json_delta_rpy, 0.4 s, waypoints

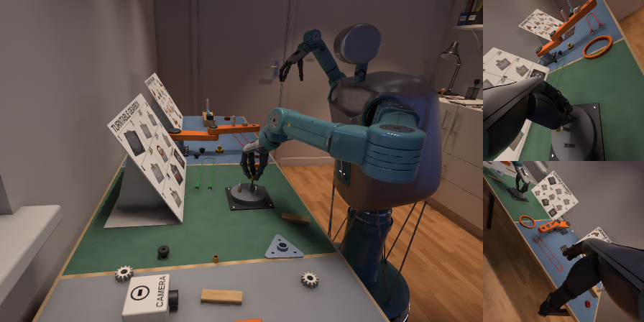R 315 -451 293, 0 0 -100, 87 50 0, 96, tips 15 -12 123, 24 105 124, 6 106 125. L 493 209 67, 0 0 -100, -73 68 0, 3, tips 15 -37 124, 23 -53 125, 6 -57 125. Base. Camera 520 999 440, 2 -92 -38, -100 -4 5

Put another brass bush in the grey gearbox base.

{"right": {"position": {"x": -0.1, "y": 0.1, "z": -0.8}, "rotation": {"roll": -0.4, "pitch": 0.3, "yaw": 0.6}, "thumb": {"thumb_x": -0.1, "thumb_y": 0.0, "thumb_z": 0.0}, "index": {"index_x": -0.8, "index_y": 0.3, "index_z": -0.1}, "middle": {"middle_x": -0.7, "middle_y": 0.0, "middle_z": 0.0}}, "left": {"position": {"x": 0.0, "y": 0.0, "z": -16.0}, "rotation": {"roll": 0.1, "pitch": 0.0, "yaw": -0.6}, "grip": 0.00, "thumb": {"thumb_x": -1.1, "thumb_y": -5.4, "thumb_z": -1.9}, "index": {"index_x": 0.5, "index_y": 0.3, "index_z": 0.4}, "middle": {"middle_x": -0.2, "middle_y": 4.5, "middle_z": -1.5}}, "base": {"forward": -0.1, "left": 0.5, "turn_left": 0.0}}
